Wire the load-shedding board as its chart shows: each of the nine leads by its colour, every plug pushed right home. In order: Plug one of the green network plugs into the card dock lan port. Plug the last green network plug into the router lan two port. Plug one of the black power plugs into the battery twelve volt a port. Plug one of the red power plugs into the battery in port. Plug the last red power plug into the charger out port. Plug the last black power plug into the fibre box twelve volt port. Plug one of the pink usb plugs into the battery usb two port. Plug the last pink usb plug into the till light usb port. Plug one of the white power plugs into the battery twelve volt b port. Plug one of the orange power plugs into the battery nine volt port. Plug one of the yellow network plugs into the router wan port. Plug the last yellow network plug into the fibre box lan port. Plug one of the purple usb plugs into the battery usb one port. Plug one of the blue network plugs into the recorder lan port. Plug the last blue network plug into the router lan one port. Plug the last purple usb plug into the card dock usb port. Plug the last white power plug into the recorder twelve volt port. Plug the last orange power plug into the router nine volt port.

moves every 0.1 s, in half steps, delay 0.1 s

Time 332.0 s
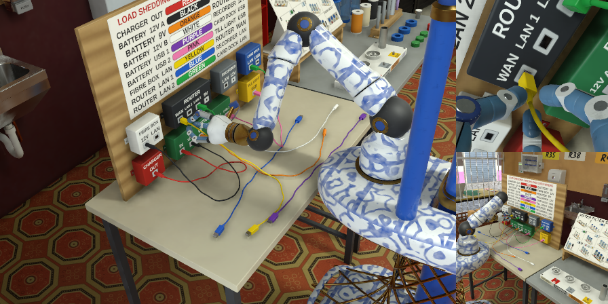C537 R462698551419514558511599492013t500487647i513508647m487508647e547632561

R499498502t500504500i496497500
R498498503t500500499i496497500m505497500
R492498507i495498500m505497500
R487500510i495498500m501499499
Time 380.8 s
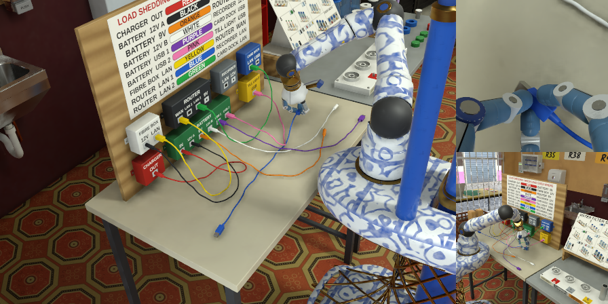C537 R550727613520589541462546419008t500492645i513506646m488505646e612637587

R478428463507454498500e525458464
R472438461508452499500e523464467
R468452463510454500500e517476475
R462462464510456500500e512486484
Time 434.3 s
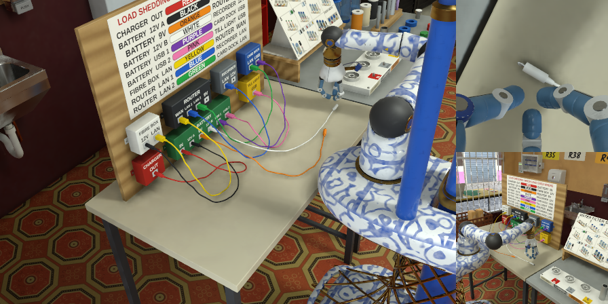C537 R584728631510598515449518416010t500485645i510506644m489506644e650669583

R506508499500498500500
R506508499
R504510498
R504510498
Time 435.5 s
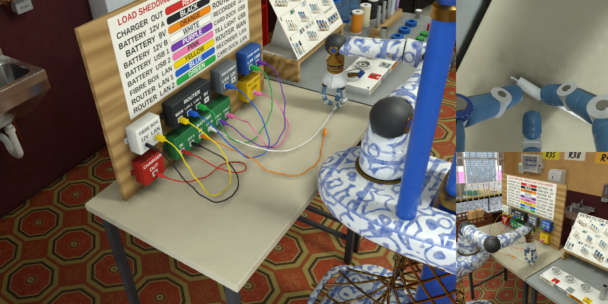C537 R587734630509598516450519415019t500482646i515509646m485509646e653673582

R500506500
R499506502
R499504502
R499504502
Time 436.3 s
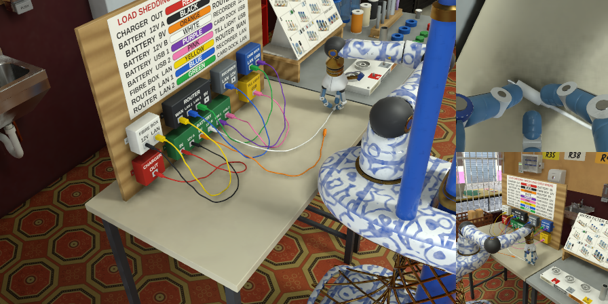C537 R586737630509598516450519415019t500482646i515509646m485509646e652674582

R499504502
R500506500
R498506499
R498504499
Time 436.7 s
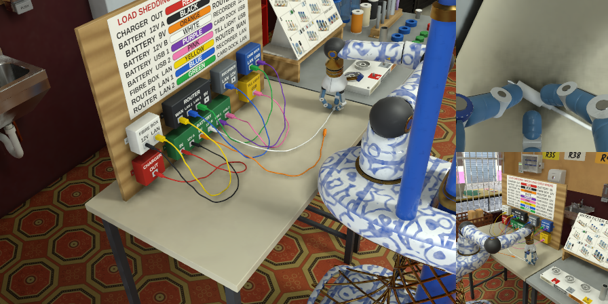C537 R586738631509598516450519415019t500482646i515509646m485509646e652674582

R500500500t500501500
hold
hold
hold
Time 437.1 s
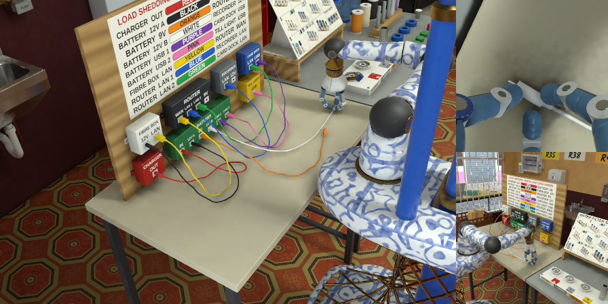C537 R586738631509598516450519415019t500482646i515509646m485509646e652674582

hold
Rt500501500
R500500500
R502498501
R502498504t500501500
R502502504
R500504503
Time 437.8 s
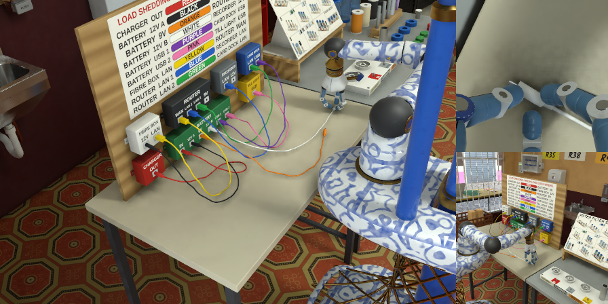C537 R586738631509598516450519415019t500483646i515509646m485509646e652674582

R500506500t500499500
R502510501
R502510501t500498501
R502510501
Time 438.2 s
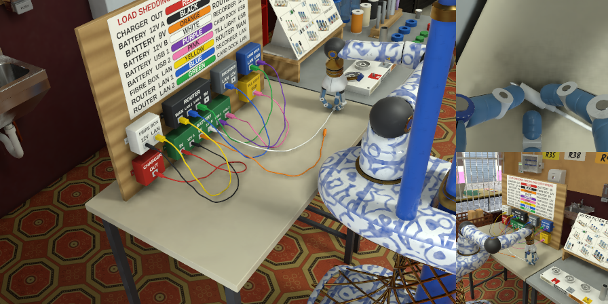C537 R586738631509598517450519415018t500484645i515509646m485509646e652674582

R502510504t500497502
hold
R502512504t500495503
hold
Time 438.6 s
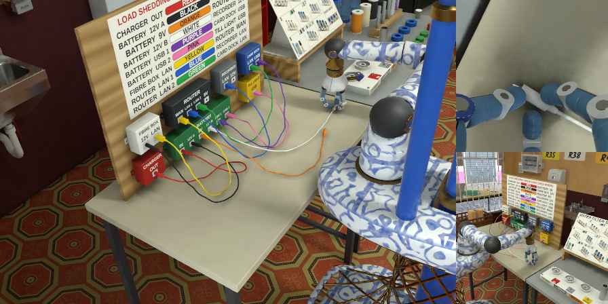C537 R587738632510598517450519416017t500485645i515509646m485509646e652674582

Rt500493504
Rt500492504
Rt500491505
Rt500491505
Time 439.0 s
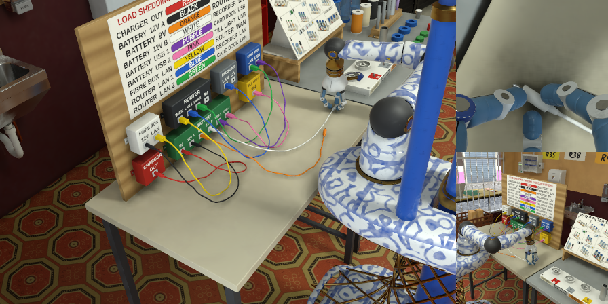C537 R587738632510598517450520416017t500485645i515509646m485509646e652674582

Rt500491504
R502510501t500492503
Rt500494503
hold
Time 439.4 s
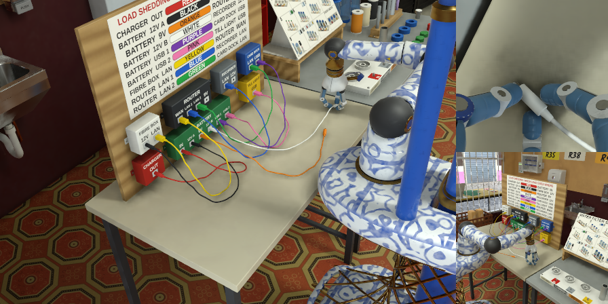C537 R587739632510598517450520415021t500480647i515508646m485509646e652674582

Rt500501501
Rt500502499i501501501m499501501
Rt500504498i501502501
Rt500508497i497499501m503499501
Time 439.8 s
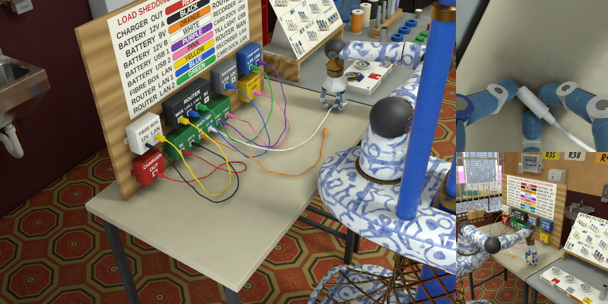C537 R587739632509598516450519415023t500476650i515508646m485508646e652675582

R500504503m503498501
Rt500504498m504498500
R500506503501500498500i496498500m504498500
R502506501505500496500t500504499i497499499m503499499
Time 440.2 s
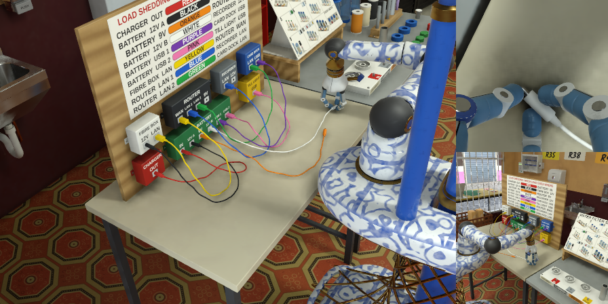C537 R587739632509598516450519415015t500483647i513507647m487507647e652675582

R502504501511500496500t500507497i493497496m507497496
R500504500513500493500t500510496i490495494m511495494
R500502500514500491500i489494494m511494494
R497498500512500494500m510496495
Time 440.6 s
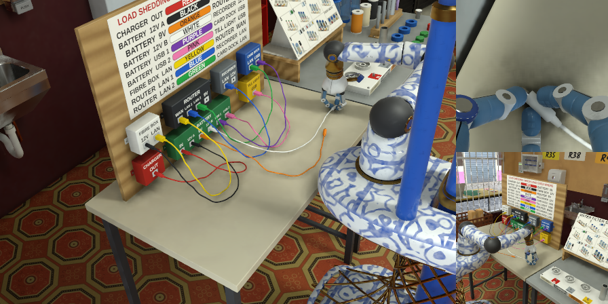C537 R587739632513597522451526417010t500487645i512507646m489505646e652674582

R498492499505500496500t500505498m508498496
R500486500501500498500t500503499i491496496m506501498
R499478502i491497496m508500497e501492498
R500478500m509500496e501494498
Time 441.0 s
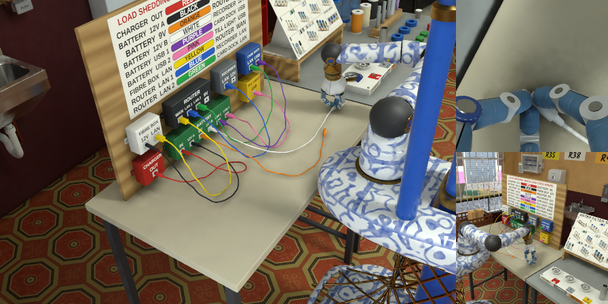C537 R587738632516595527452532418004t500491644i510504645m491503645e651671582

R500488500i491498495m510500495e500498500
R500496500
Rt500502499i492497496m508497496
hold
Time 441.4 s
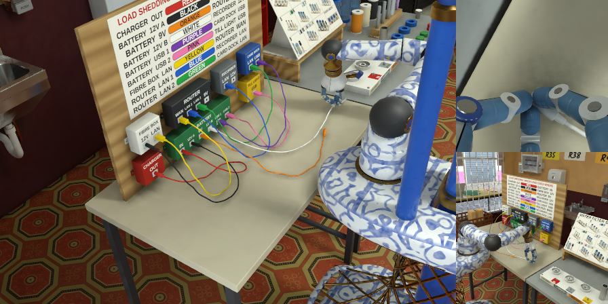C537 R587735632516595527452532418004t500491644i510504645m491504645e652671582

hold
hold
R500502500i492498496
R500506500
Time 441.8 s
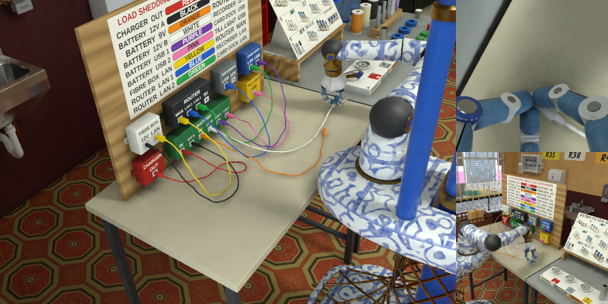C537 R587735632516595527452532418003t500492644i510503645m490503645e652671582

R500512500
R500516500
R500512500
R500508500
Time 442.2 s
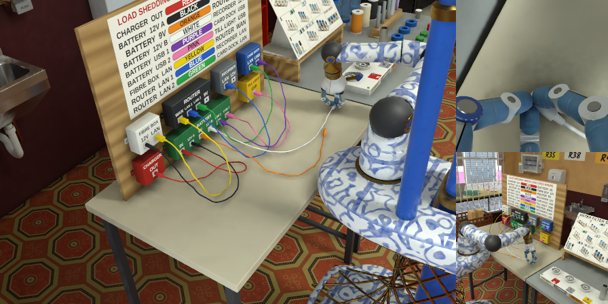C537 R587737632516595527452532418003t500492644i510503645m490503645e652672582

hold
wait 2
Rt500500499i494499496m507499496
Rt500495501i499502499m501502499
Rt500489503i506506501m494506501
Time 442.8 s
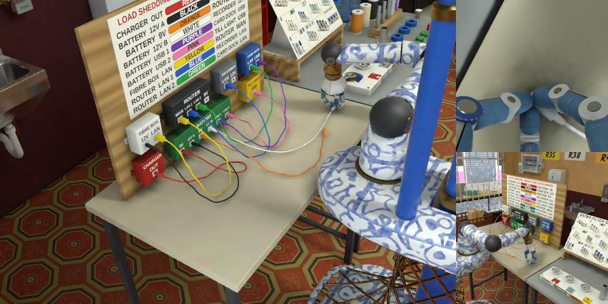C537 R587738632516595527452532418003t500492643i510503645m490503645e652672582

Rt500488503i508507502m491507502
Ri508506502m491507502
Rt500496501i505503501m495504501
hold
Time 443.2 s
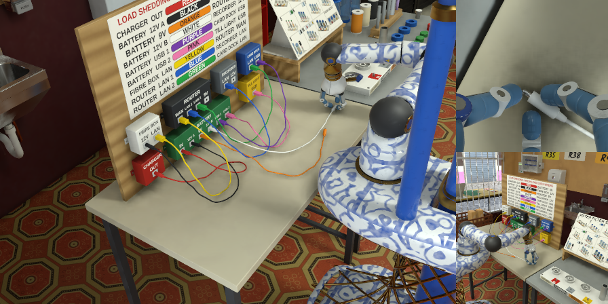C537 R587738632516595527452532418022t500480646i516509646m483509646e652672582

hold
hold
hold
hold
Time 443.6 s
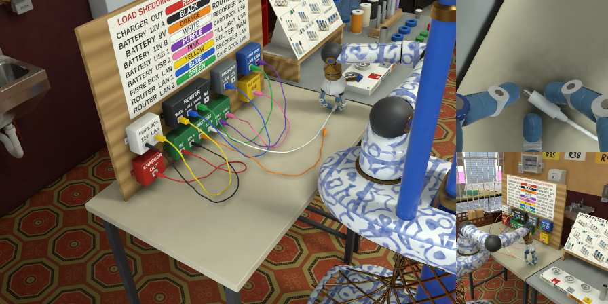C537 R587738632516595527452532418027t500479647i518511646m482511646e652672582

R500496500
R500490500
R500484500
R497478498497500500500
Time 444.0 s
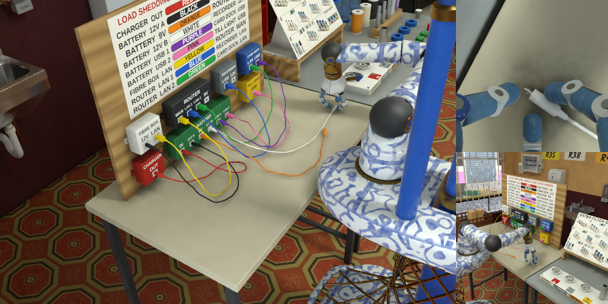C537 R587737632516595527452532418027t500479647i518511646m482511646e652672582

R494474495495500504500
R490470493490500507500
R487468490487500507500e495498504
R486472492487500507500
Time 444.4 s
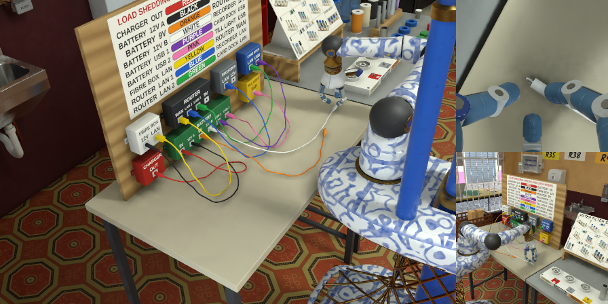C537 R586732631513596523451527417027t500479647i518511646m482511646e651669582

R489480494491500506500
R495488496495500504500
hold
hold
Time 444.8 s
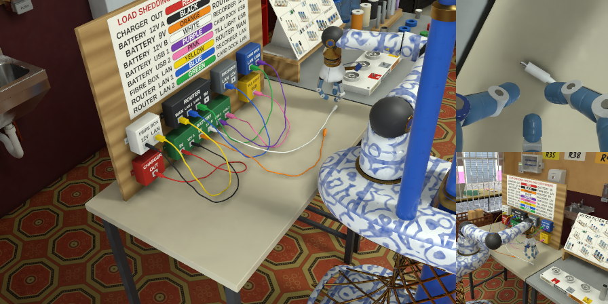C537 R583727630509598516450519415027t500479647i518511646m482511646e650669583

hold
Rt500501500m500499500
R501504498t500509496i490494495m510493495
R503508500t500502500i499499500m502499500
R504510498t500506498i492495497m508496497
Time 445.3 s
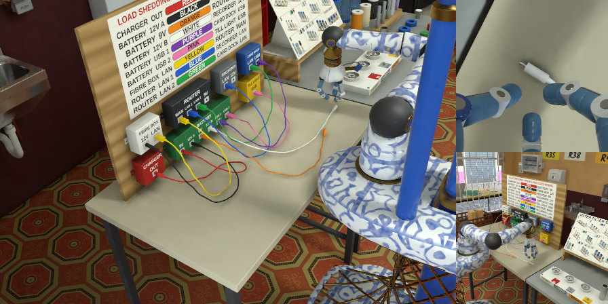C537 R584728630509598516450519415018t500483645i515509645m485508645e651669583

R504510498498498499500t500514493i482490489m518490489
R504510498t500501500i499500500m501499500
R504510498500500500500t500495503i506504504m494503504
R504508498i509506506
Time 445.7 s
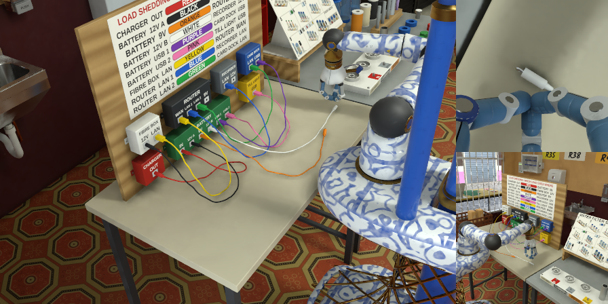C537 R585730629509598516451518415003t500489643i508504642m493504642e651670582

R504508498m494504503
R504510498
R504510498
R504508498
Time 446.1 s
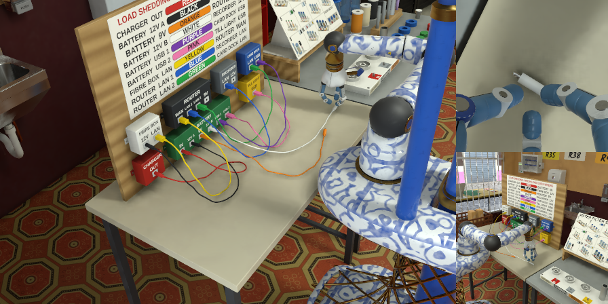C537 R585732629509598516451518415019t500482647i515509646m485509646e652671582

R503508500
R501510498
R500510500
R500508500
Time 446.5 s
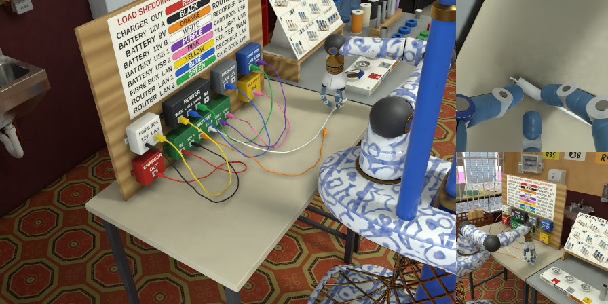C537 R586734629509598516451518415019t500482647i515509647m485509646e653671581

R500508500
R498506499
R497504500
R499504502e499508502
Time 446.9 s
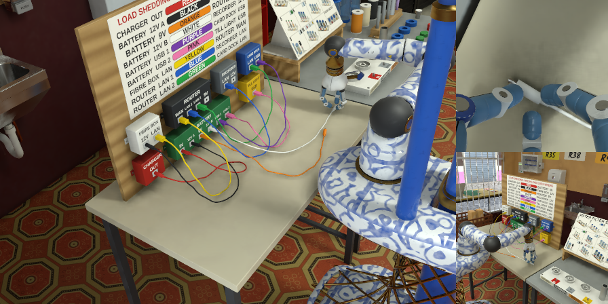C537 R586736629509598516451518415019t500482647i515509647m485509646e653672582

R499504502e499508502
R499504502e499506502
R497504500
R498504499
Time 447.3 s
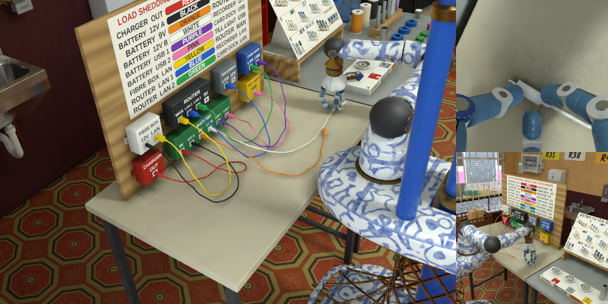C537 R585737629509598516451518415019t500482647i515509647m485509646e652674582

R500504500
R499506502
R499506502
R500500500
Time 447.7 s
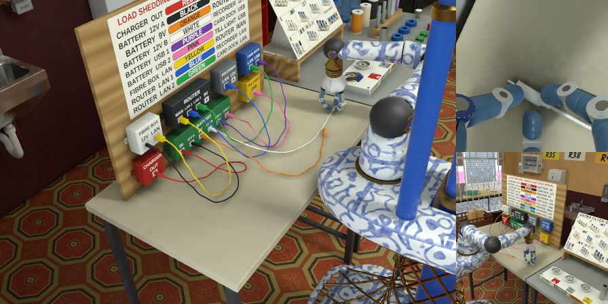C537 R585738629509598516451519415019t500483647i515509647m485509646e652674582

Rt500499500
R501500498
hold
hold
